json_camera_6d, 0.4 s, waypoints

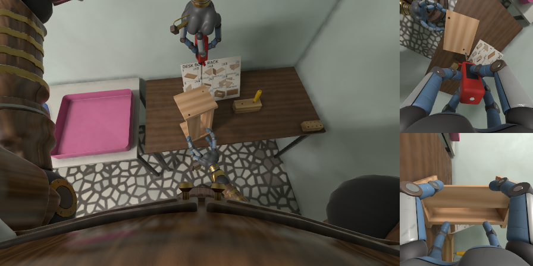R -5 35 987, -43 -82 38, 64 -58 -51, 144, tips 0 -82 179, 81 0 179, 0 81 179, -82 0 179. L 6 -336 677, 2 35 94, -100 -7 4, 31, tips 0 25 176, 15 -12 173, -21 -25 176, -34 13 179. Base. Camera 1077, 0 -43 -91
{"right": {"position": [-0.005, 0.035, 0.987], "rotation": [-0.641, -0.025, -0.767, 0.637, -0.575, -0.513], "gripper": 0.144, "thumb": [0.000, -0.082, 0.179], "index": [0.081, 0.000, 0.179], "middle": [0.000, 0.081, 0.179], "ring": [-0.082, 0.000, 0.179]}, "left": {"position": [0.006, -0.336, 0.677], "rotation": [-0.079, 0.935, -0.346, -0.997, -0.069, 0.043], "gripper": 0.031, "thumb": [0.000, 0.025, 0.176], "index": [0.015, -0.012, 0.173], "middle": [-0.021, -0.025, 0.176], "ring": [-0.034, 0.013, 0.179]}, "base": [0.000, 0.000, 0.000]}

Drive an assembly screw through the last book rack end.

{"right": {"position": [-0.003, 0.035, 0.988], "rotation": [-0.639, -0.024, -0.769, 0.637, -0.576, -0.512], "gripper": 0.144, "thumb": [0.000, -0.082, 0.179], "index": [0.082, 0.000, 0.179], "middle": [0.000, 0.082, 0.179], "ring": [-0.083, 0.000, 0.179]}, "left": {"position": [0.009, -0.337, 0.677], "rotation": [-0.080, 0.935, -0.347, -0.997, -0.071, 0.038], "gripper": 0.016, "thumb": [0.005, -0.002, 0.157], "index": [-0.013, -0.003, 0.152], "middle": [-0.010, 0.014, 0.151], "ring": [0.022, 0.005, 0.134]}, "base": [0.001, -0.001, -0.001]}
